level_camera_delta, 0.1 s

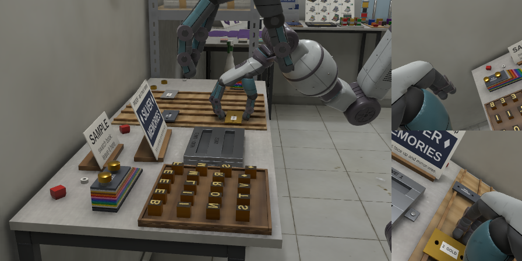R 111 388 1236, -2 100 -1, -99 -2 15, 51, tips 21 22 153, 30 94 154, 5 94 154. L 62 123 644, 0 100 0, 100 0 5, 119, tips 22 14 152, 30 -130 154, 6 -130 154. Base. Camera 415, 0 34 94, 100 0 0

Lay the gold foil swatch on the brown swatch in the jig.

R500505500500500500496t500503500i500497500m500497500 L500501500500500500500 B500500500
